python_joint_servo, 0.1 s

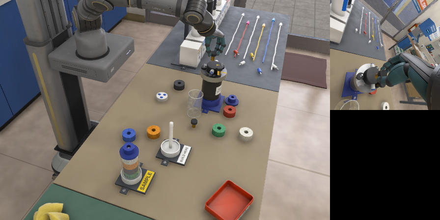R joints 44 48 58 68 -10 58 -54, 595 -10 244, 0 0 -100, 62 79 0, 17, tips 12 25 105, 18 54 105, 3 55 105. Torso joints 522. Base. Camera 777 -1001 830, -26 70 -66, 93 36 1
arm.servo_j([0.772, 0.840, 1.008, 1.191, -0.179, 1.015, -0.942])
arm.gripper.move(0.017)
arm.move_thumb(0.012, 0.025, 0.105)
arm.move_index(0.018, 0.054, 0.105)
arm.move_middle(0.003, 0.055, 0.105)
torso.move(0.522)
base.move(0.000, 0.000, 0.000)

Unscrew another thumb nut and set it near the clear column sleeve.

arm.servo_j([0.993, 0.427, 0.927, 1.653, -0.065, 0.650, -0.480])
arm.gripper.move(0.002)
arm.move_thumb(0.014, 0.040, 0.100)
arm.move_index(0.017, 0.046, 0.102)
arm.move_middle(0.004, 0.048, 0.103)
